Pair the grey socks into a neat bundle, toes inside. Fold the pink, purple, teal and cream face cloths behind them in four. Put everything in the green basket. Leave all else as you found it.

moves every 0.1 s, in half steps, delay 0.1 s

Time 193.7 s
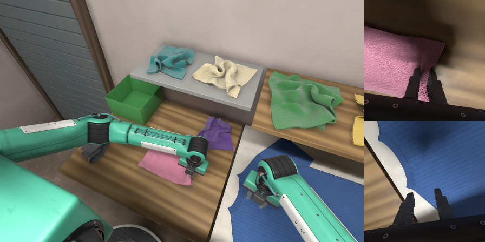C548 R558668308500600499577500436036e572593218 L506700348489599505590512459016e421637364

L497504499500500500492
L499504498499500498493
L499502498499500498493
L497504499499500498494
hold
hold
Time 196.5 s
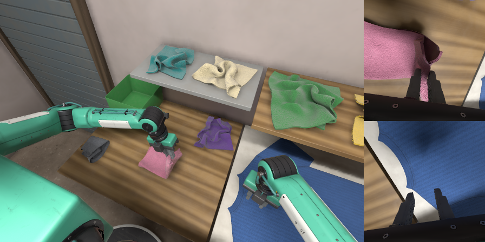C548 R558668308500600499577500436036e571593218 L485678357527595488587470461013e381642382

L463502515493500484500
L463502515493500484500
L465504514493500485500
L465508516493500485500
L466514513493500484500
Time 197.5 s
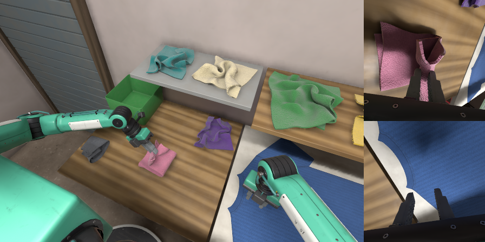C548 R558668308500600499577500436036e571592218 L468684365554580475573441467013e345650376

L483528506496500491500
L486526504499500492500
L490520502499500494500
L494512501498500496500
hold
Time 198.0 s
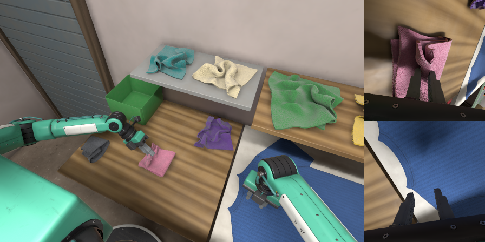C548 R558668308500600499577500436036e571593218 L464692367560575473568434469013e338653372

hold
hold
L496498500499500498500
L492498501498500496500
L488500503497500493500
L488500503496500491500
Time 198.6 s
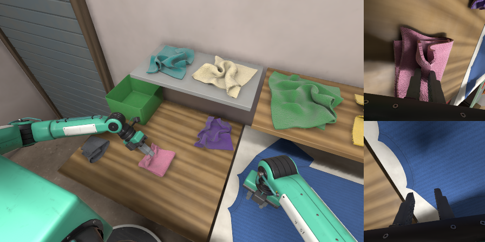C548 R558668308500600499577500436036e571593218 L463693368562574472567432470013e337653371

L489500505499500492500
L491500504500500496500
L496498500499500498500
hold
hold
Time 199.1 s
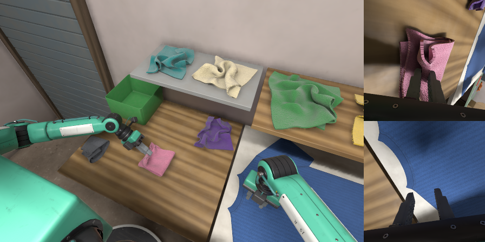C548 R558668308500600499577500436036e571593218 L461693368565570470563428471013e333654369

hold
L497498499499500498517
hold
hold
hold
hold
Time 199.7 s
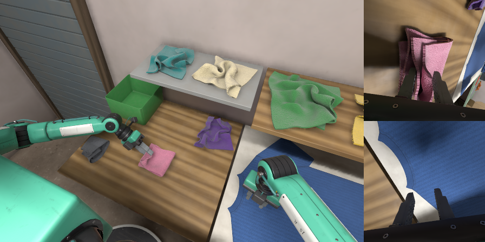C548 R558668308500600499577500436036e571593218 L461693368566569470563428472030e333654369

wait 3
L494498501
L488496503
L481494506501500502500
L474492510
L468488512502500504500
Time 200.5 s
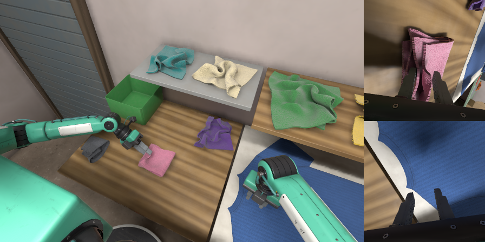C548 R558668308500600499577500436036e571593218 L459692369565570470563428471030e331653369

L464484512503500507506
L464484512507500515500
L465482514510500522505
L467478515512500527500
L468476512512500527503
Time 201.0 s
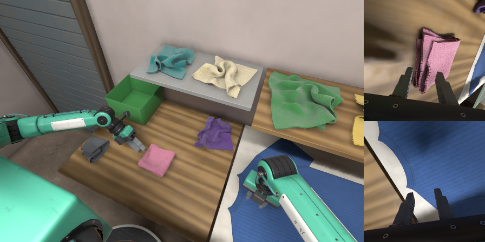C548 R558668308500600499577500436036e571593218 L450688373557578474571437468041e327647372

L472478511512500525500
L476480506509500520500
L485484505507500515500
L490488502504502509500
hold
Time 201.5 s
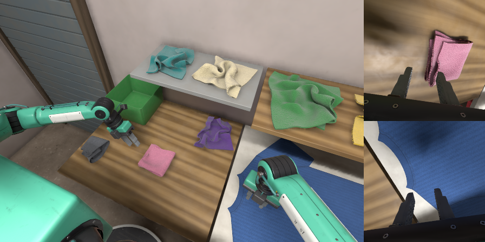C548 R558668308500600499577500436036e571593218 L444683376540590482582457463044e329641378

hold
hold
L505498496502500504500
L516494491503500507503
L531490486507500515500
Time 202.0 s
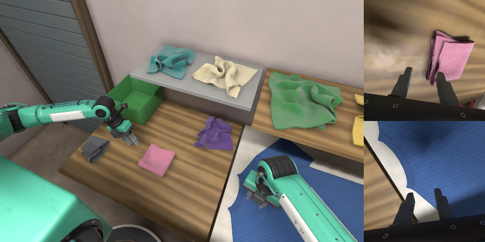C548 R558668308500600499577500436036e571593218 L444682376537591483583459462044e331640379

L546488479510500522500
L556488474512500527500e613490532
L560490473514500531500
L560490473515500533500
L556492474515500533500
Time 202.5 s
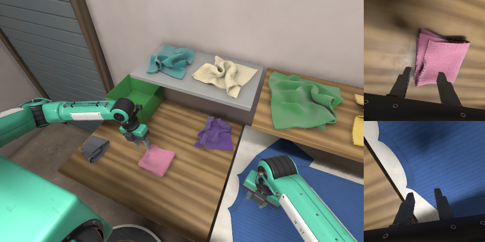C548 R558668308500600499577500436036e571593218 L457680371517598492589482459047e356639386

L550494475515500533503
L547496477515500533500e617464497
L543498478514500531500e613446497
L539500480514500531500e609440492
L538510478514500531500e610442481
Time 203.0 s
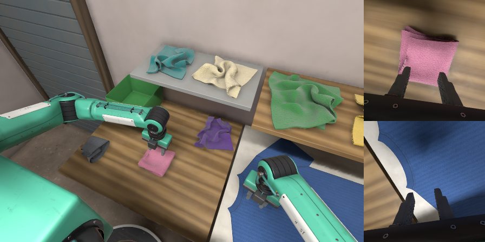C548 R558668308500600499577500436036e571593218 L472679364485599506590516459050e390630386

L540522477513500529500e609444470
L537530481513500529500e604452459
L530536484513500529500e600464448
L521534488513500529500e587484441
L512528492513500525500
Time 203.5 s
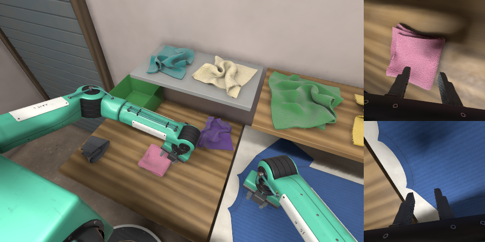C548 R558668308500600499577500436036e571593218 L482686360457588518580547464050e419616377

L503524497508502514500
L496518500
L488516503500500500500
L485516505
L481510506
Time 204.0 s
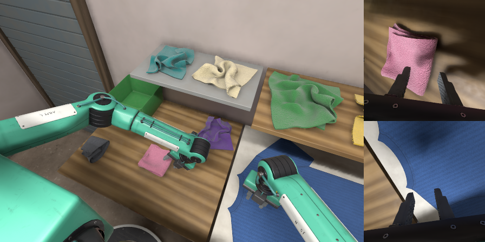C548 R558668308500600499577500436036e572593218 L483693359446581524573559467050e427618369

L479506507
L483502506
L488500503
L494500501
L496498500
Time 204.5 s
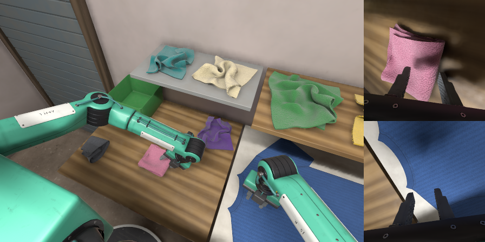C548 R558668308500600499577500436036e572593218 L479695361446581524574559467050e424619372

hold
hold
L497500499500500500493
L497502499500500500486
L499504498
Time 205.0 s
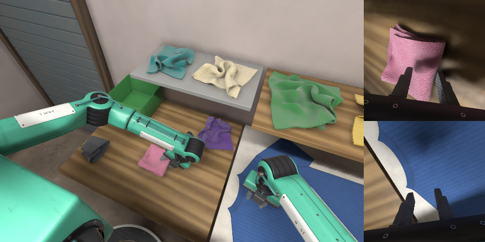C548 R558668308500600499577500436036e572593218 L479695361446581524574559467036e424620372

L499504498500500500493
L497504499
L497502499500500500490
L497502499499500498490
L497504499499500498493
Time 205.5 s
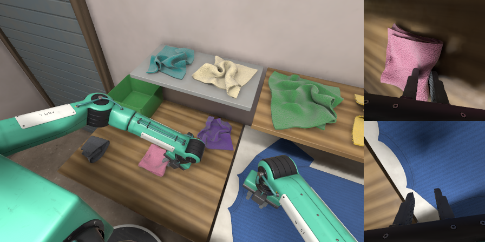C548 R558668308500600499577500436036e572593218 L479696361446581524573559467020e424620371

L496504500
L497504499
L497504499500500500492
L497502499500500500492
L496502500500500500493
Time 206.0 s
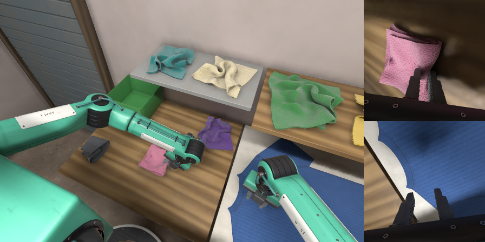C548 R558668308500600499577500436036e572593218 L480697361446581524573559466014e424621371

L496502500500500500493
L496502500501500497493
hold
hold
L497502499498500501493
L497504499498500501493
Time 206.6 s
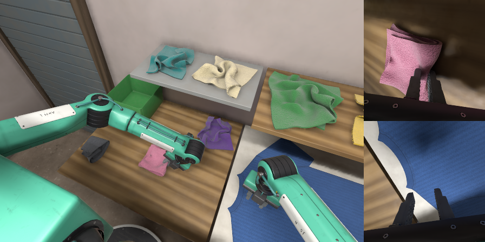C548 R558668308500600499577500436036e572593218 L479697361446581524574559467012e424621371

L497504499499498498494
L496502500
hold
hold
L497502499500500500500
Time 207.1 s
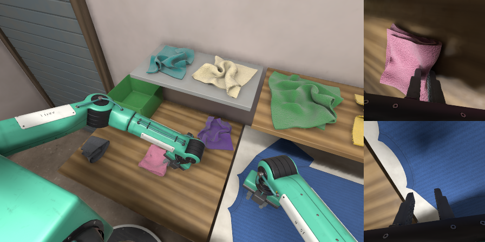C548 R558668308500600499577500436036e572593218 L479697361446581524574559467012e424621371

hold
hold
L496498500499500498500
L494490501
L490478502498500496500e491484515
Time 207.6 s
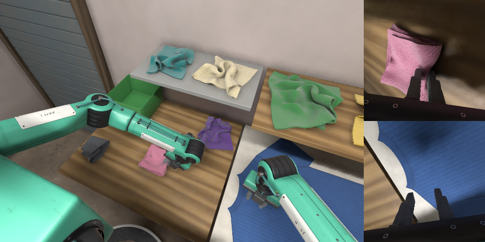C548 R558668308500600499577500436036e572593218 L479696361446581524573559467012e424621371

L488468503498500495500e486476522
L484456507499500494500e486458528
L479450507498500495500e485444531
L477448508498502495500e489430529
L474448512498504495500e478438530
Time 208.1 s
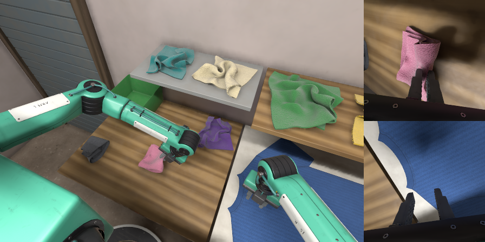C548 R558668308500600499577500436036e572593218 L476686363450584523576555465009e420611378

L471446513495510494500e470440531
L465444516495516494500e466428531
L461440520497518493500e458432532
Re500504500 L457442522494518492500e448446535
L453444523494518492500
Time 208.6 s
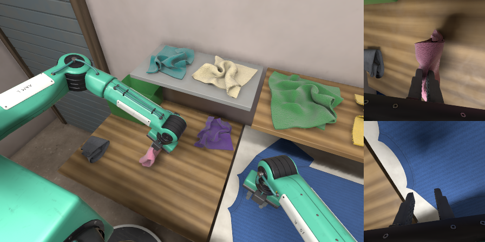C548 R558668308500600499577500436036e571593218 L467672367460588526574548454008e411592387

L452444524495518494500
L450452525496520495500
L451454527496524495500
L448456530497530497500
L443456535499532498500e423458515
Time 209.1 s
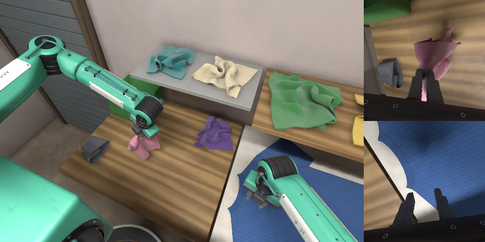C548 R558668308500600499577500436036e571593218 L454658375471591528566541437008e391581395

L441458540499534498500e422462511
R497496499 L441460540498534501500e412466509
L439462545498534501500e406468505
L440466547497534499500
L441464549499534498500
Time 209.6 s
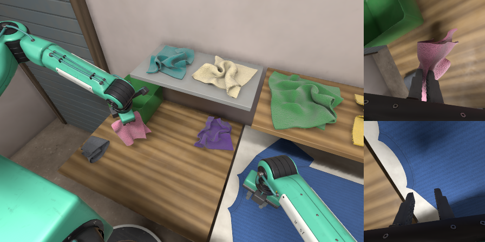C548 R558667308500600499577500436036e571593218 L439647386482592535542539418008e367571398

L445468547499534498500e400498493
L449470547500534500500e407504489
L455472547500534500500e416500485
L463474550500534500500e422498483
L469476553500534500500e433502482
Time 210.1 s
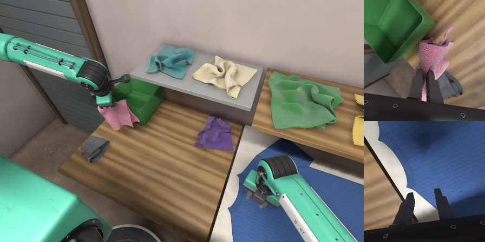C548 R558668308500600499577500436036e571593218 L425639400495593537514538408008e340569395

L476478564500534500500e442502483
L482478576500534500500e453500484
L490480584502534499500e468502488
L496482588502534499500
L504486586502534499500
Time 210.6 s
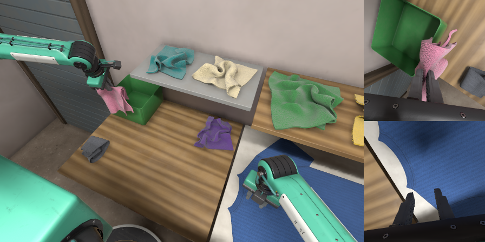C548 R558667308500600499577500436036e571593218 L421633420507593537484537409008e326569391

L511490578502532499500
L521494570500524500500
L526500563500514500500e535506515
L528510562502508499500e542504516
L528516562
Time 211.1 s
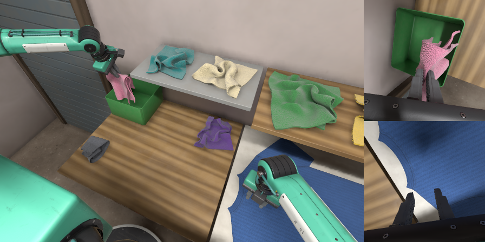C548 R558668308500600499577500436036e571593218 L426633441515593534464537414008e328572392

L526522558502502499500
L524526553502502499500
L519526542502502499500
L514528531
L508528523502502499500
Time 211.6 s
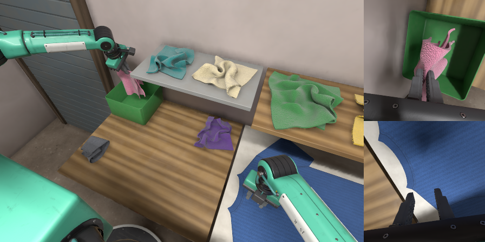C548 R558668308500600499577500436036e571593218 L432640456516593534463537415008e340576396

L505532515e523516507
L503534512e520516506
L504538509500500500500e520522506
L504544509e520520504
L503544507
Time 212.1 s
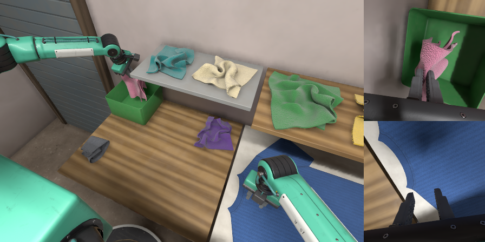C548 R558668308500600499577500436036e571592218 L435650460516593534462537415008e344580398

L500542504
L498536501
L497526499
L499516498
L499506498
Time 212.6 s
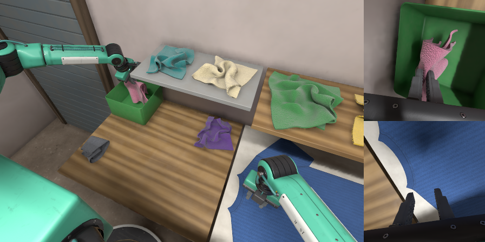C548 R558668308500600499577500436036e571593218 L435660461516593534462537415008e347585398

hold
hold
hold
hold
hold
